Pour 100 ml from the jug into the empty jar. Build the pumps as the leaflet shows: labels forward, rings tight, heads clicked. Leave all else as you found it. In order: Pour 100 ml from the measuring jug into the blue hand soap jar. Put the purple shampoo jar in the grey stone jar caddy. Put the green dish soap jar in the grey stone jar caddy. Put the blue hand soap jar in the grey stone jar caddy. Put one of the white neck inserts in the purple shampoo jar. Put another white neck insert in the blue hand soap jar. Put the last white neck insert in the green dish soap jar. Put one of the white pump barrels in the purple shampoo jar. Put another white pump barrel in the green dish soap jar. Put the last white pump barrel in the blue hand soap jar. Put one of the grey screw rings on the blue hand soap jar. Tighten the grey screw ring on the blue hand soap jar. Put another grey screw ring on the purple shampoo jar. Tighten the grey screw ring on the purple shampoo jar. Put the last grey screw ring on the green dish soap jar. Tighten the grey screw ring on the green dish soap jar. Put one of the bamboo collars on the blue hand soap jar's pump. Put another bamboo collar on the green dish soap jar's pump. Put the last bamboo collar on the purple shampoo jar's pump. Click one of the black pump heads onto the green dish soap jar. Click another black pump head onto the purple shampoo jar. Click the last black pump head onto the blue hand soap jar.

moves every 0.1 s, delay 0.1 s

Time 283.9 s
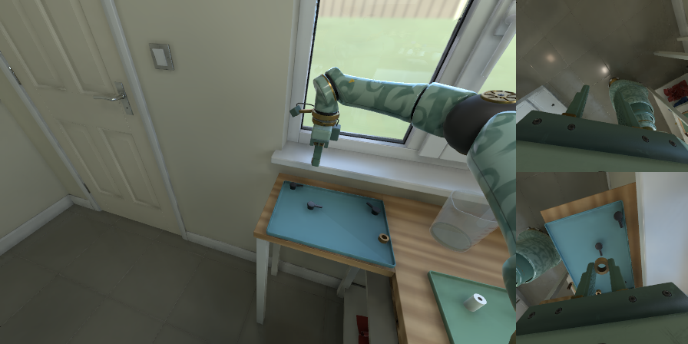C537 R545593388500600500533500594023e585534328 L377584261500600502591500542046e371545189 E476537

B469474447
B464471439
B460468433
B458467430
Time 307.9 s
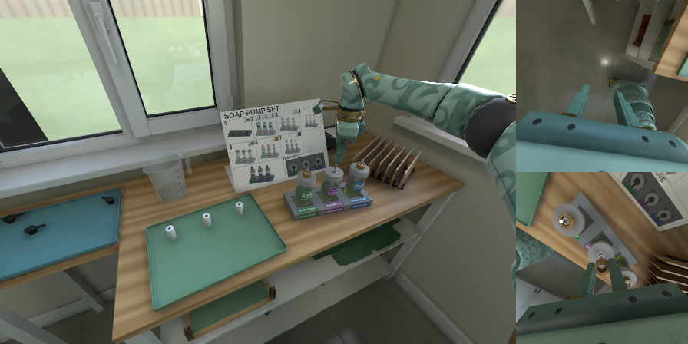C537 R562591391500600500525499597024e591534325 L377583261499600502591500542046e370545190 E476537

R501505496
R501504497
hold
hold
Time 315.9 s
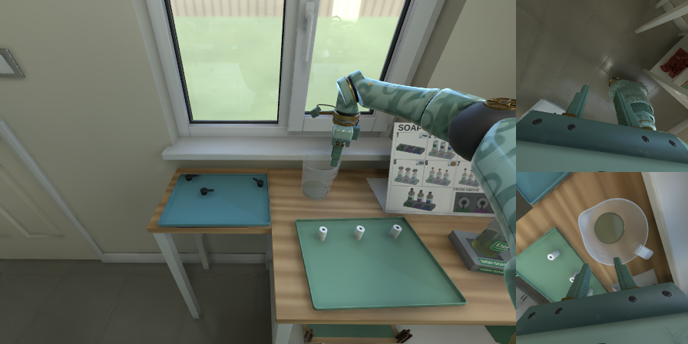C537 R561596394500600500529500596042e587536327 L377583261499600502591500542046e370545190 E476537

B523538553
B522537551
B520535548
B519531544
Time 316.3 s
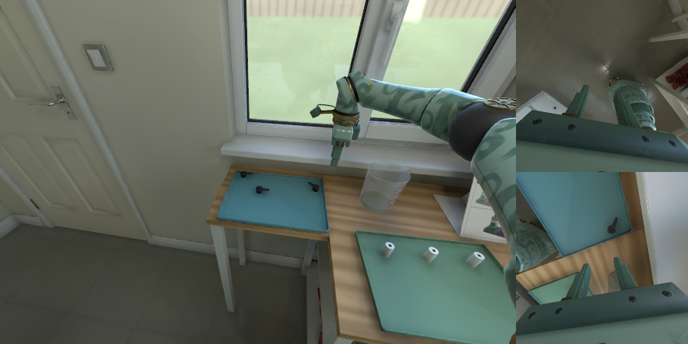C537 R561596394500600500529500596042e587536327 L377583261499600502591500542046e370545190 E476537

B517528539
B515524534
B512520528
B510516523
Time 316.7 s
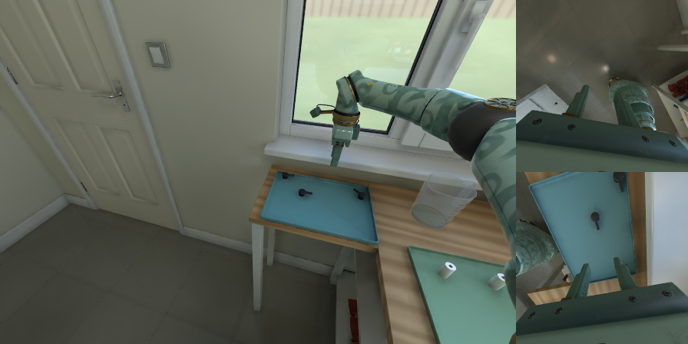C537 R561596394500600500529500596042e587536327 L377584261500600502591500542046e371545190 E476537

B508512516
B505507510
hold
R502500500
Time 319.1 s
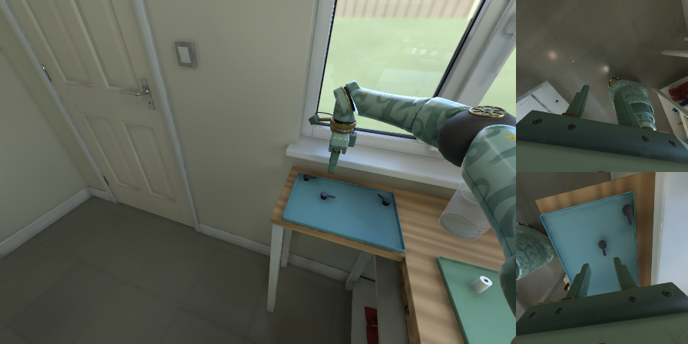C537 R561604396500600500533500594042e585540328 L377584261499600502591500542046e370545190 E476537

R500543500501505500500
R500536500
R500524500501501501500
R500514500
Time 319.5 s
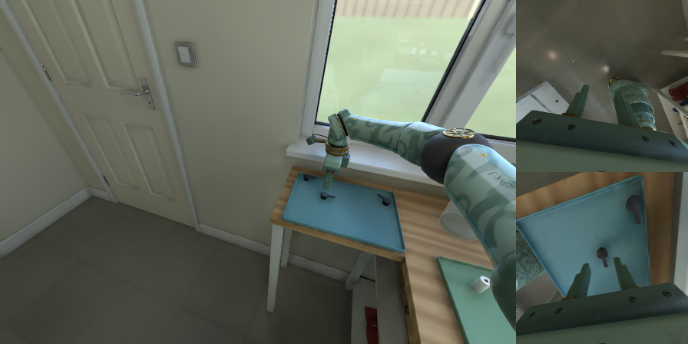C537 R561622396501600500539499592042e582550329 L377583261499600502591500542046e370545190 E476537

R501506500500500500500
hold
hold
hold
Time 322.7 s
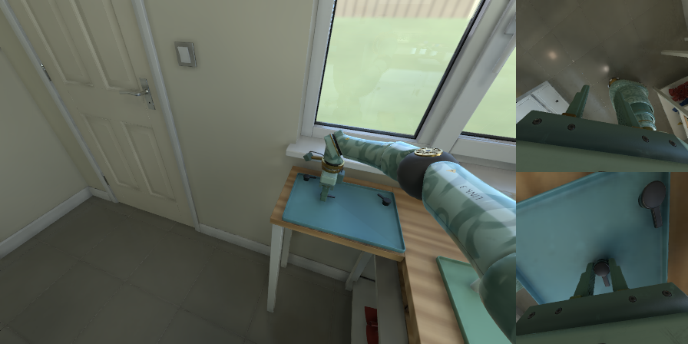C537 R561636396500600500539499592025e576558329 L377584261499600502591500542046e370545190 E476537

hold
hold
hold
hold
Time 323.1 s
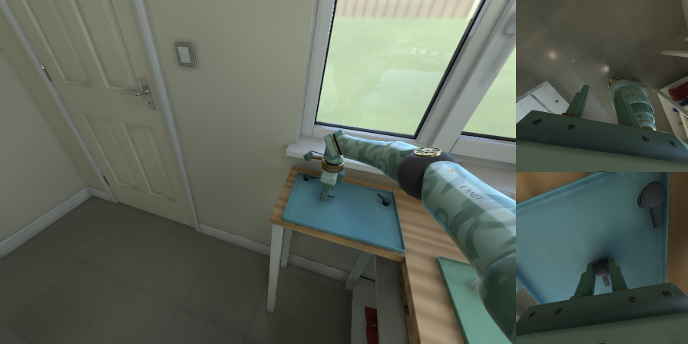C537 R561636397500600500539500592024e576558329 L377584261499600502591500542046e370545190 E476537

hold
hold
hold
R501494499
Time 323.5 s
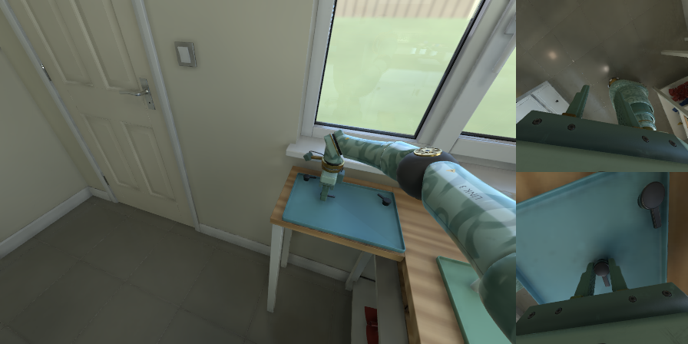C537 R561636396500600500539500592024e576558329 L377584261499600502591500542046e370545190 E476537

R501487499500501500500
R501476499500505500500
R501465499500510500500
R503454499500520500500
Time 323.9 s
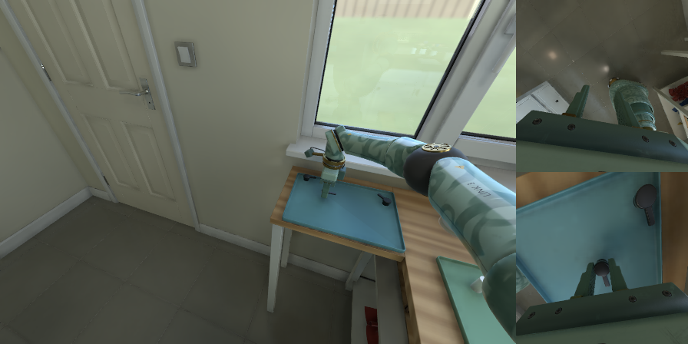C537 R562631396500600501541499591024e579555329 L377583261499600502591500542046e370545190 E476537

R505448498500530500500
R509451496500531500500
R513457494499528500500
R519464492499527500500
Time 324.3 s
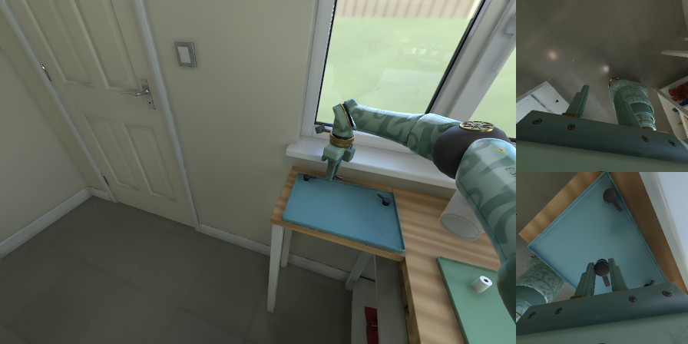C537 R564611396500600501572499569024e586544328 L377584261499600502591500542046e370545190 E476537

R524469490500526500500
R526473489500524500500
R524475490499522500500
R518482493499517500500
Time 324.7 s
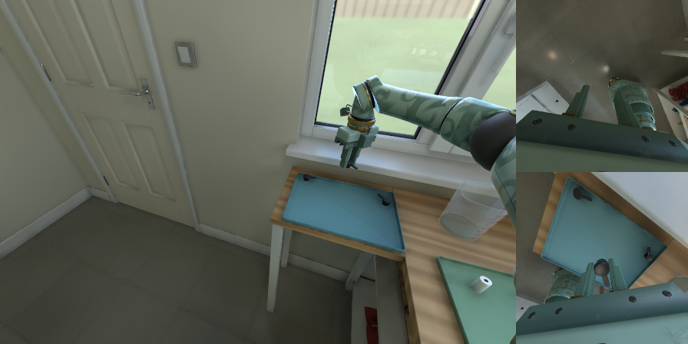C537 R573597392500600501593499537024e595538323 L377583261499600502591500542046e370545190 E476537

R511489495500510500500
R505495497500505500500
hold
hold
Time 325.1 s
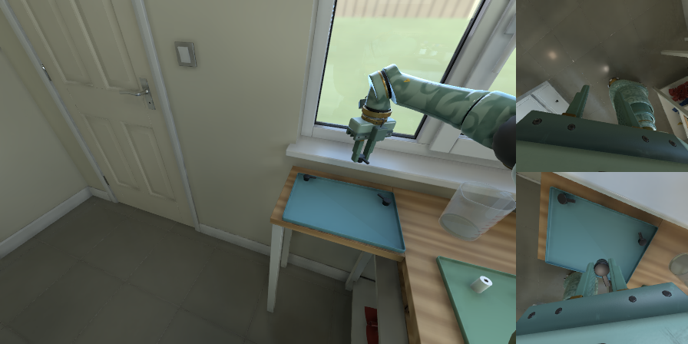C537 R578591390500600501598500520024e600536320 L377584261499600502591500542046e370545190 E476537

hold
hold
hold
hold
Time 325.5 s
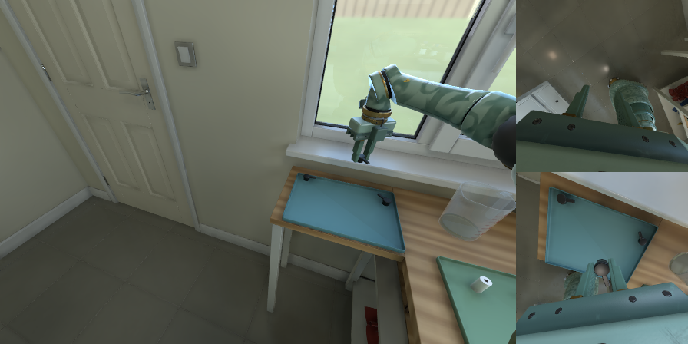C537 R578591390500600500598500520024e599536321 L377583261499600502591500542046e370545190 E476537

hold
B500499498
B498496490
B497492478
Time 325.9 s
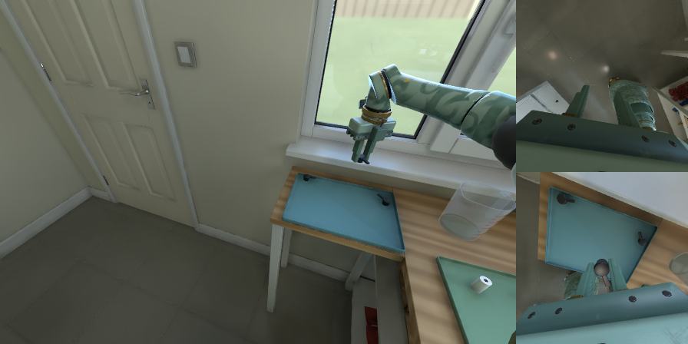C537 R578591390500600500598500520024e600536320 L377584261499600502591500542046e370545190 E476537

B495488467
B493484456
B491480447
B490477438
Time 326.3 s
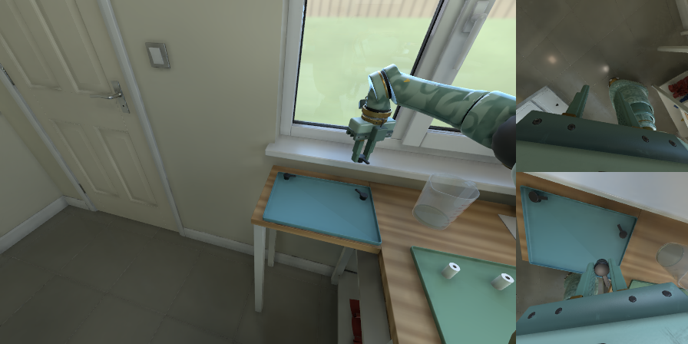C537 R578591390500600500598500520024e600536320 L377584261500600502591500542046e371545190 E476537

B488474431
B487472426
B487471423
B487471421
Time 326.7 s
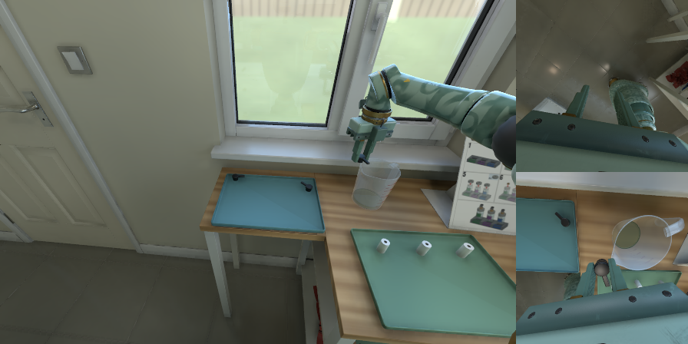C537 R578591390500600500598500520024e600536320 L377584261500600501591500542046e370545190 E476537

B487471421
B487472423
B487473427
B488475431
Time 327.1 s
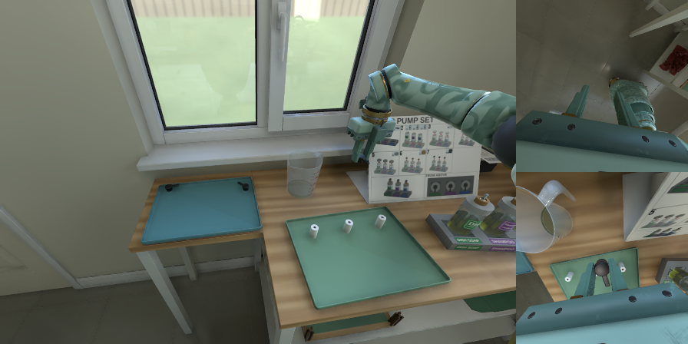C537 R578591390500600500598500520024e604536318 L377584261499600501591500542046e371545194 E476537

B490477439
B491480446
B493484456
B495487466
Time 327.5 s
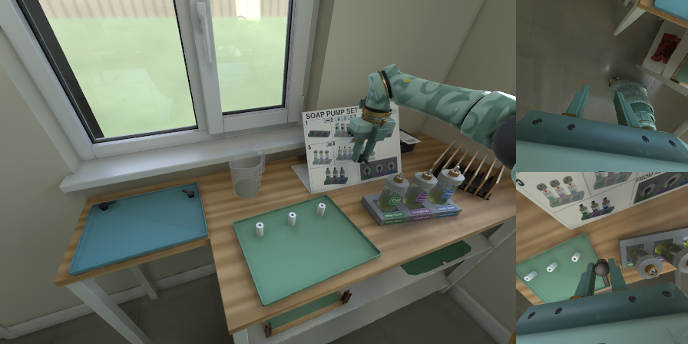C537 R578592390500600500598500520024e599536320 L377583260499600501591500542046e370545190 E476537

B497491478
B498496489
hold
hold
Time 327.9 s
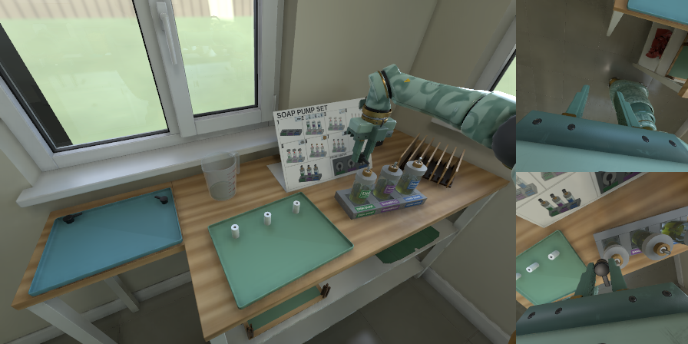C537 R578592390500600500598500520024e599536320 L377583260499600501591500542046e370545190 E476537

hold
hold
hold
hold
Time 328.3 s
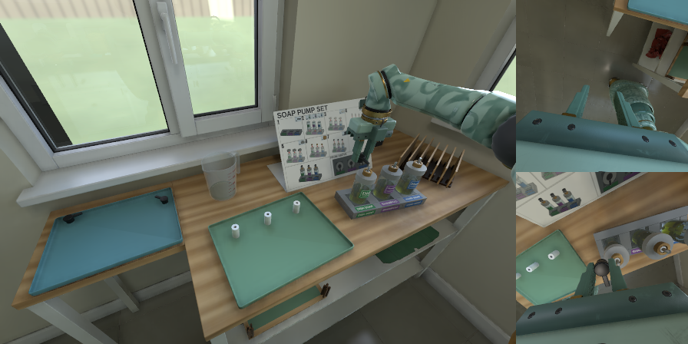C537 R578591390500600500598500520024e599536320 L377583261499600502591500542046e370545190 E476537

hold
hold
hold
hold
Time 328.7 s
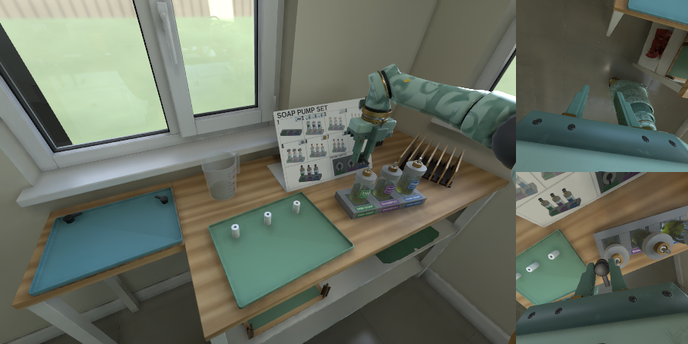C537 R578591390500600500598500520024e599536321 L377583261499600502591500542046e370545190 E476537

hold
hold
hold
hold
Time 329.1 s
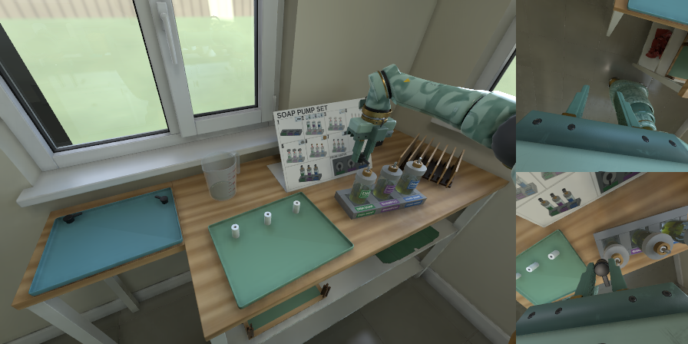C537 R578591390500600500598500520024e599536321 L377583261499600502591500542046e370545190 E476537

hold
R504500498
R508500497
R514500496
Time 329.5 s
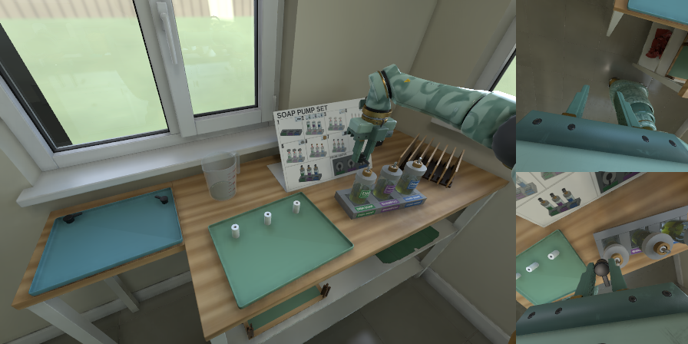C537 R579592389500600500598500520024e600536320 L377584261499600502591500542046e370545190 E476537

R518500494500499500500
R516500494
R511499496
R506499498
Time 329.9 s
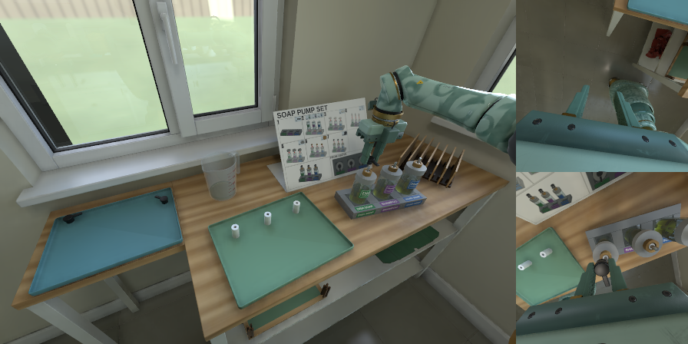C537 R585592387500600500598500521024e604537318 L377583261499600502591500542046e370545190 E476537

hold
R500500500
hold
hold
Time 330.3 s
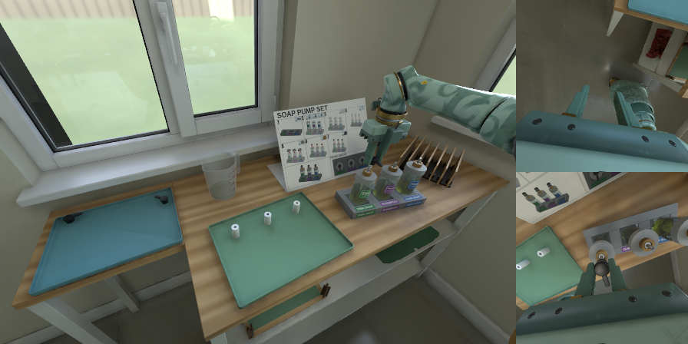C537 R587592387500600500598500521024e604537317 L377583261499600502591500542046e370545190 E476537

hold
hold
hold
hold
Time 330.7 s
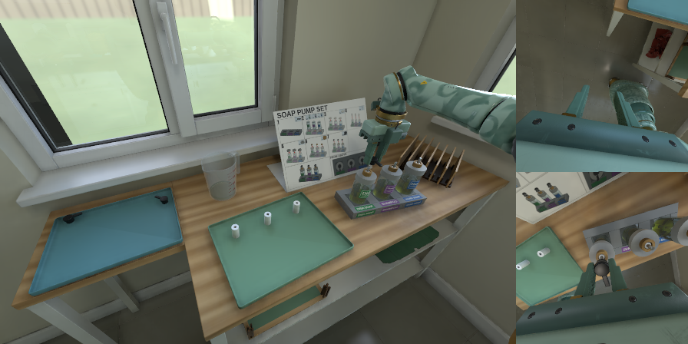C537 R587592387500600500598500520024e604537317 L377583261499600502591500542046e370545190 E476537

hold
hold
hold
hold
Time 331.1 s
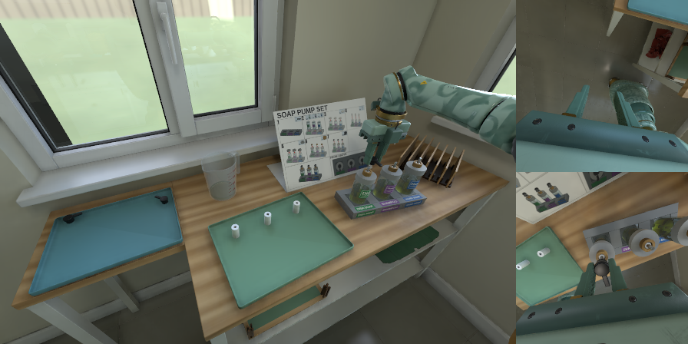C537 R587592387500600500598500521024e604537317 L377583261499600502591500542046e370545190 E476537

hold
hold
hold
R500501500
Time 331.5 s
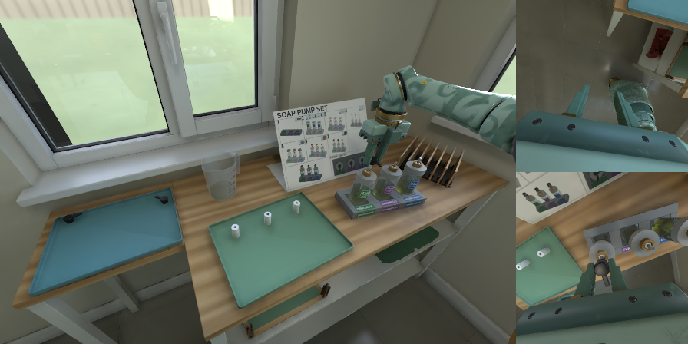C537 R587592387500600500598500521024e604537317 L377583261499600502591500542046e370545190 E476537

R500503500501501500500
R500504500
R500504499501501500500
R500505499
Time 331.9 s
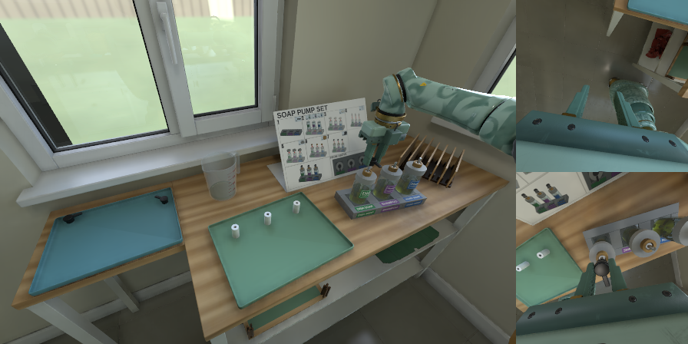C537 R587593387500600501598500520024e605537317 L377583261499600502591500542046e370545190 E476537

R500505499
R500505500
R500504500
hold
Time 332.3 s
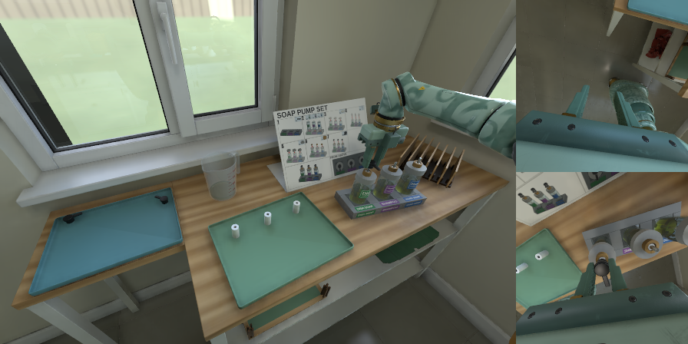C537 R587595387500600502598500519024e605538317 L377583261499600502591500542046e370545190 E476537

hold
hold
hold
hold
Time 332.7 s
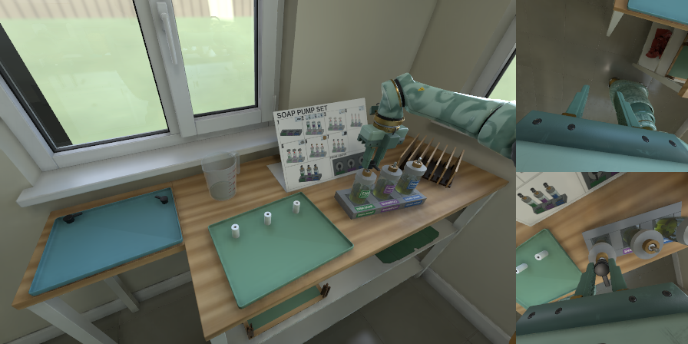C537 R587595387500600502598499519024e605538317 L377584261499600502591500542046e370545190 E476537

R500505499
R500508499
R500510500
R500512500
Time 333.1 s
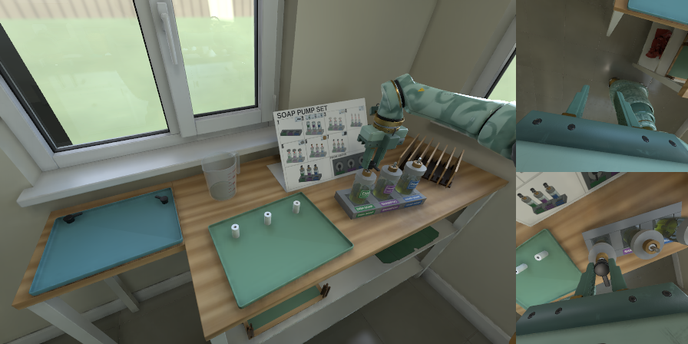C537 R587596388500600502598499519024e605539317 L377584261499600502591500542046e370545190 E476537

R500514499
R501515499
R501513499499501501500
R500512499
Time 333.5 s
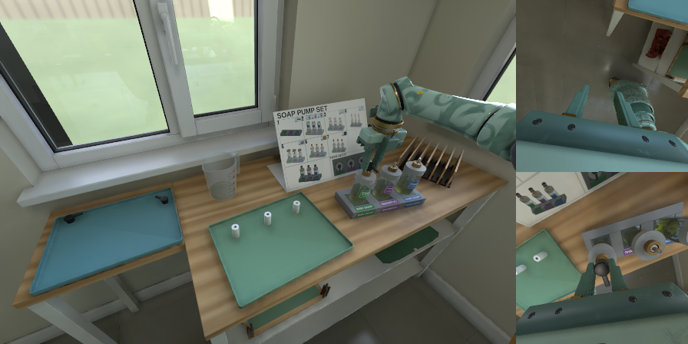C537 R587597388500600503598499519024e605539317 L377584261499600502591500542046e370545190 E476537

R500509500
R500506500
R500503499
R500500499
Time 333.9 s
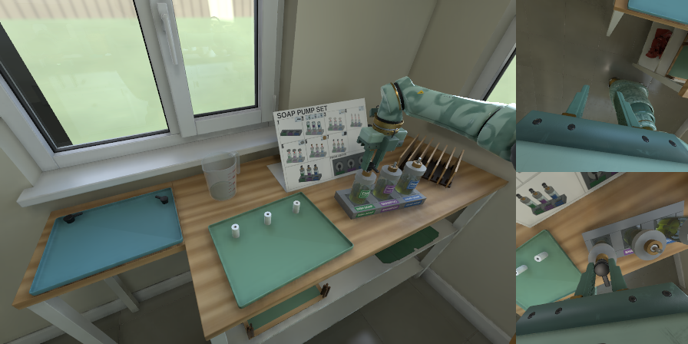C537 R587597388500600502598500518024e605539317 L377584261499600502591500542046e370545190 E476537

hold
hold
R500499500
hold
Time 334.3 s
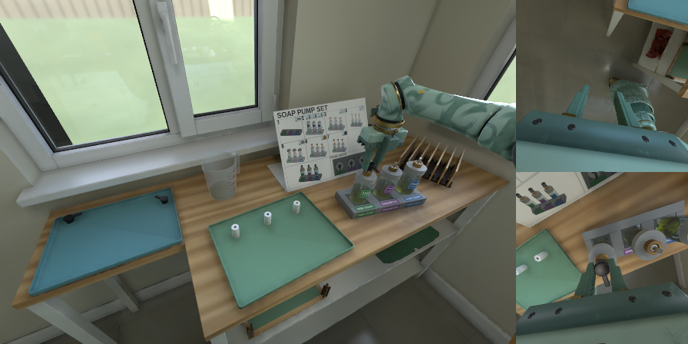C537 R587597387500600502598500518024e605539317 L377583261499600502591500542046e370545190 E476537

hold
hold
hold
hold
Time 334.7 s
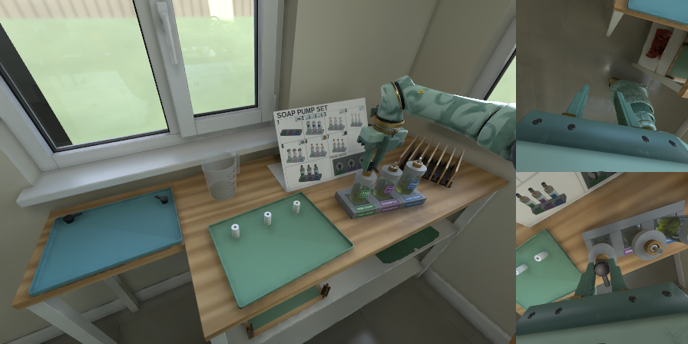C537 R587597387500600502598500518024e605539317 L377583261499600502591500542046e370545190 E476537

R500499499500500500518
hold
hold
hold
